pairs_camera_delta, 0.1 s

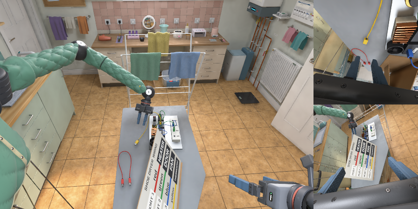R 259 209 504, -32 6 95, 94 16 31, 110. L -103 122 1214, -23 97 -1, 94 22 -26, 30. Base. Camera 1837, 1 -78 -63

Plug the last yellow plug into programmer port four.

R: position x=+0 y=+0 z=+0 | L: position x=-9 y=+37 z=+16 rotation rx=-3.4 ry=+0.8 rz=+2.0 | base forward=+0 left=+0 turn_left=+0.0
